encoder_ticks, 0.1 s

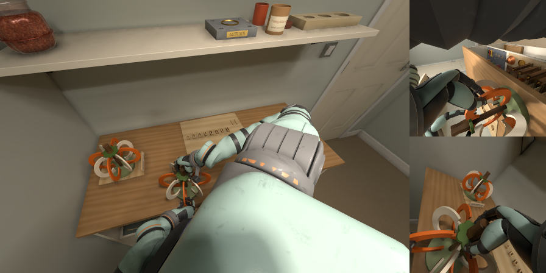R joints -11 70 -35 135 24 -58 85, 274 -276 161, 3 13 -99, 100 2 4, 44, tips 11 10 105, 18 68 105, 4 66 105. L joints 25 8 -77 95 47 -41 -64, 204 -192 116, 52 -52 -68, 72 69 2, 1, tips 11 -30 105, 17 -43 105, 1 -43 105. Torso joints 437. Base. Head -57 49. Camera 31 -66 746, 36 -55 -75, -84 -55 0
1921,2844,1655,3588,2321,1387,3021,44,11,10,105,18,68,105,4,66,105,2337,2139,1170,3127,2577,1583,1321,1,11,-30,105,17,-43,105,1,-43,105,437,0,0,2048,1400,2605

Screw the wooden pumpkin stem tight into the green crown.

1916,2821,1654,3576,2319,1369,3037,44,13,13,105,18,68,106,4,71,108,2338,2138,1171,3126,2578,1582,1322,0,14,-46,99,17,-39,103,4,-33,100,436,0,0,2048,1400,2605
